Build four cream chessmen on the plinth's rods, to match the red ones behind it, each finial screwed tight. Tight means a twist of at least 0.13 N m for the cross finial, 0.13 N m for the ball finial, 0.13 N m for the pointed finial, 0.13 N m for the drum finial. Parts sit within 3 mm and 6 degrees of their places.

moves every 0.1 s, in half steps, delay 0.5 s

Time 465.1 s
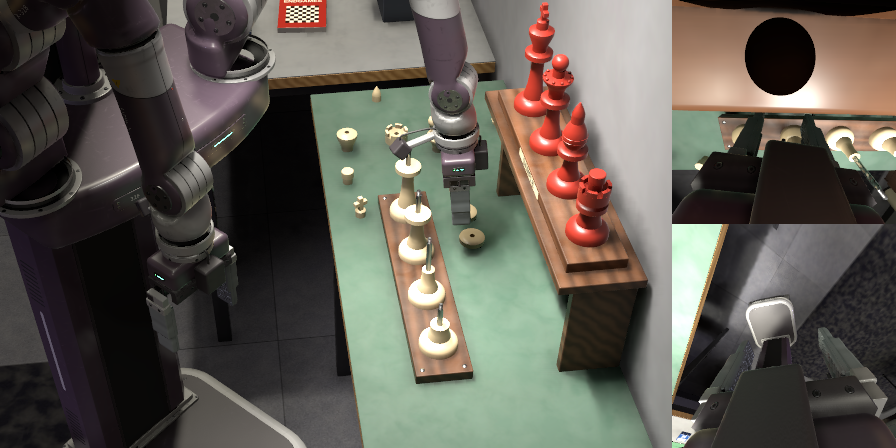C541 R449742478500600500436500423094e430619490 L545772563511599498492499400053e513648570

hold
L501514502
L504530502
L504536502
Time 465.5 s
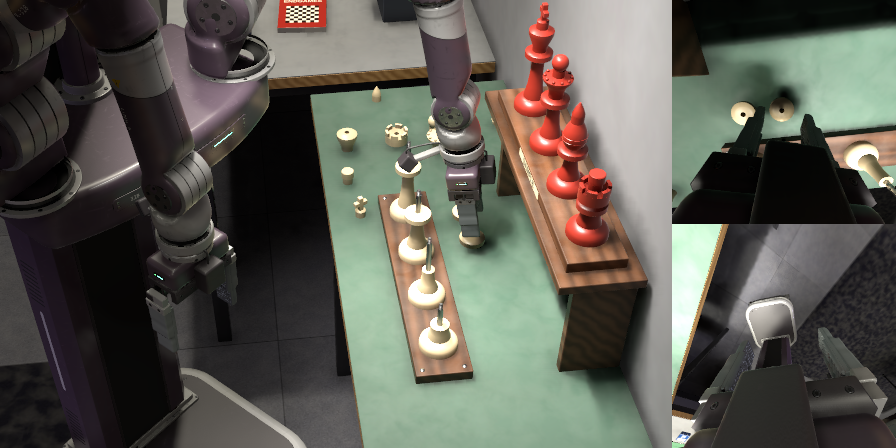C541 R449742478499600500436500423094e430619490 L549779565517599497481500402053e518656572

L502532503
L500524503
L497516500
L497506500
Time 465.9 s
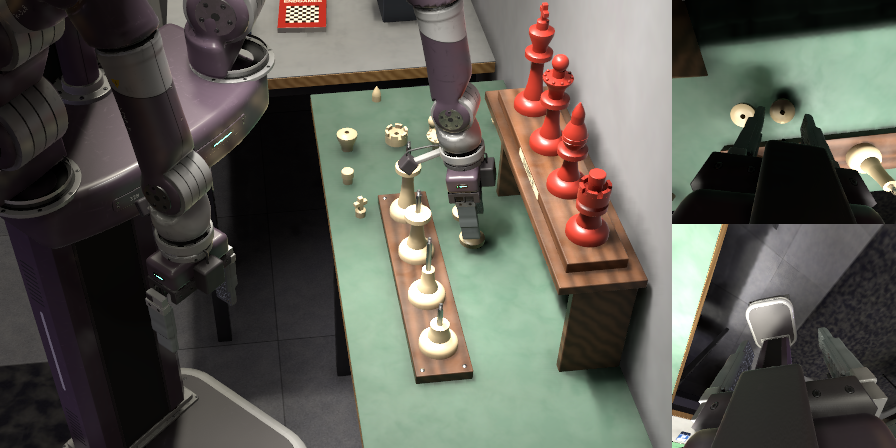C541 R449742478499600500436500423094e430619490 L550782565517599497481500402053e518658572

hold
hold
L498498501500500500483
hold
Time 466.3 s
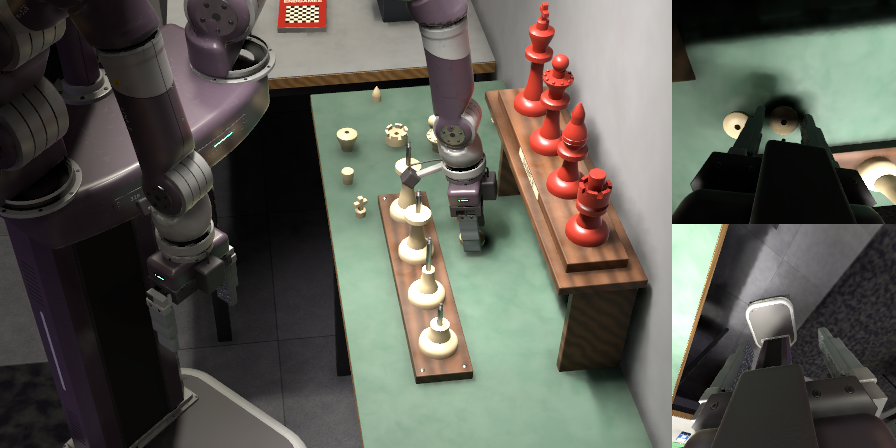C541 R449742478499600500436500423094e430619490 L550788566517599497481500402053e520664572

hold
hold
L499498498500500500494
hold
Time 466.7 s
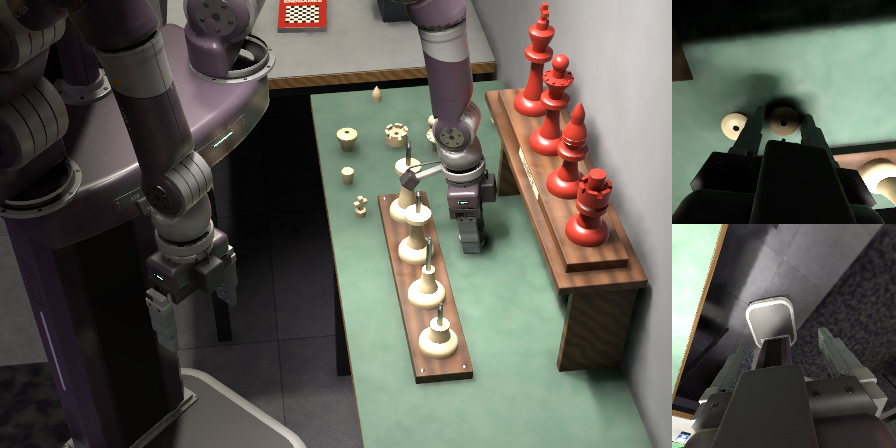C541 R449742478499600500436500423094e430619490 L550789566517598497481500402041e520666572

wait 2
L496478501
L492456499
L484438495500498500500
Re502500499 L473430485500492500500e454442493
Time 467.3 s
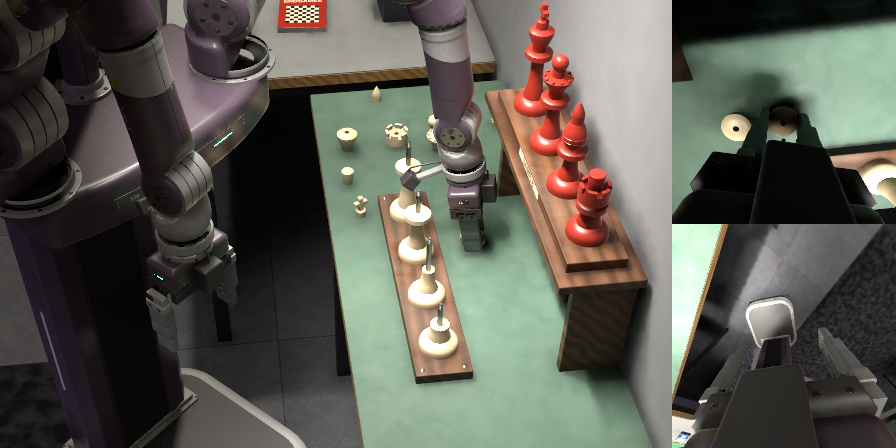C541 R449742478499600500436500423094e430619490 L550789566517599497481500402040e520666572

Re503500498 L465424461500484503500e431442480
L458422439500478503500e427444465
L455426426500476503500e433446459
L456428417500476503500e437450461
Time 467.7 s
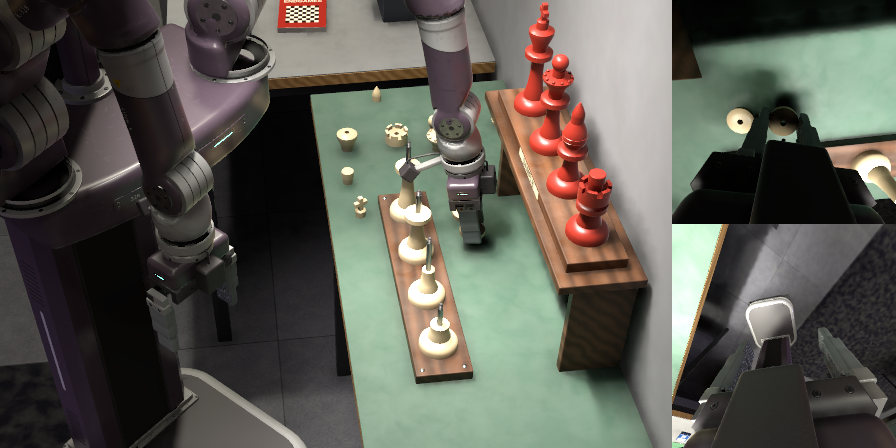C541 R449743478499600500436500423094e430619490 L550783566517598497481500402040e519661572

L455432413500478503500e441456463
L457438415498480501500e446464466
L458452423498482501500
L463468433500486500500
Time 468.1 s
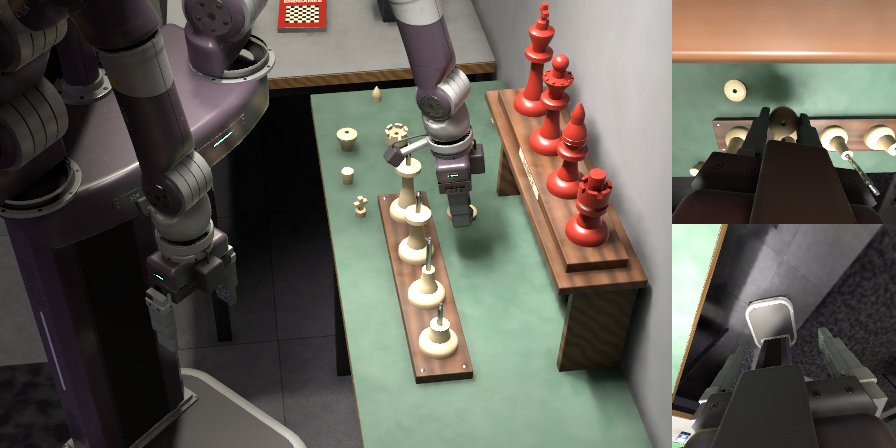C541 R449742478499600500436500423094e431619490 L542767556517598499494500400040e505649568

L476492453
L486510473498500501500
L493512491
hold
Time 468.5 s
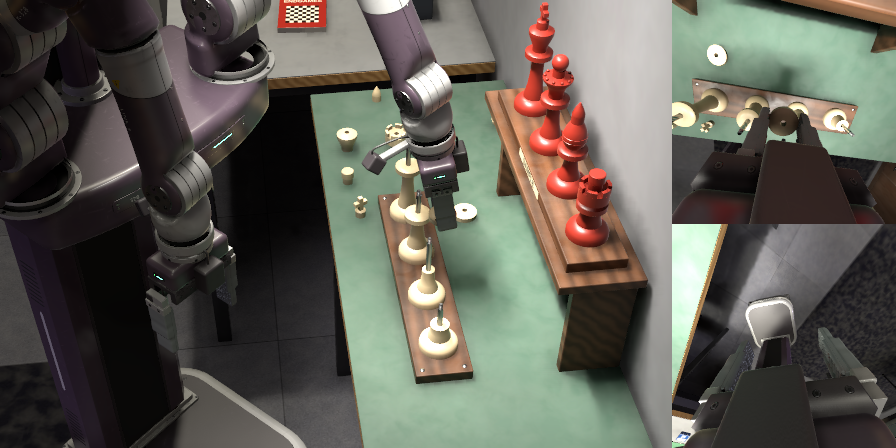C541 R449743478499600500436500423094e430619490 L533753539517598502510500401040e492640561

hold
hold
L499500498
L500502497
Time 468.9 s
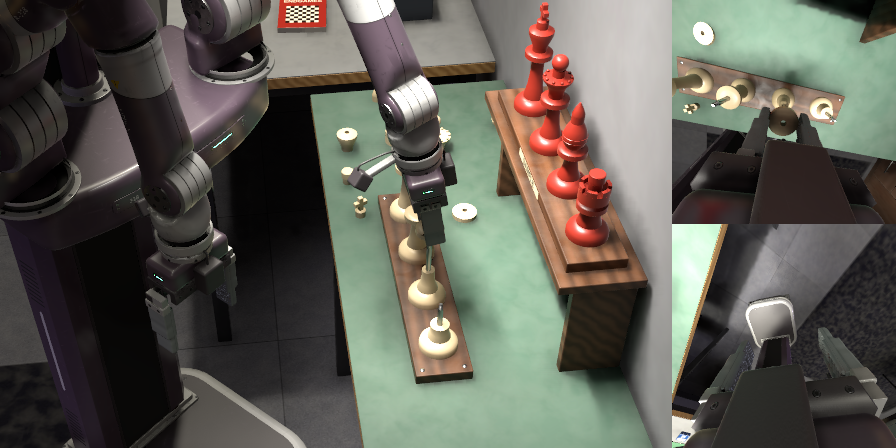C541 R449743478499600500436500423094e430619490 L529752530517599503514501401040e488639556

L500504497
L500506500
L498506501
L498508501
